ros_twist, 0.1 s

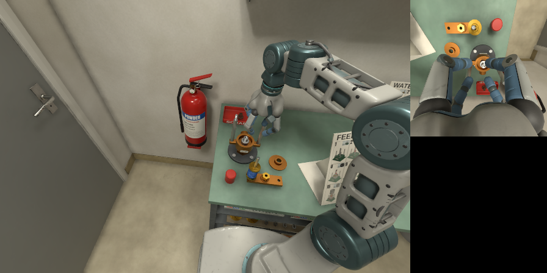R 485 42 1064, 1 0 -100, 72 70 0, 45, tips 0 -32 158, 32 0 158, 0 32 158, -32 0 157. Base. Camera 15 173 1559, 63 8 -78, 13 -99 0

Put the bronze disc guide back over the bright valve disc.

twist: {linear: {x: -0.080, y: -0.158, z: -0.136}, angular: {x: 0.00, y: 0.00, z: 0.00}}
gripper: {position: 0.045}
thumb: {thumb_x: 0.000, thumb_y: 0.000, thumb_z: 0.000}
index: {index_x: 0.000, index_y: 0.000, index_z: 0.000}
middle: {middle_x: 0.000, middle_y: 0.000, middle_z: 0.000}
ring: {ring_x: 0.000, ring_y: 0.000, ring_z: 0.000}
cmd_vel: {linear: {x: 0.000, y: 0.000}, angular: {z: 0.00}}
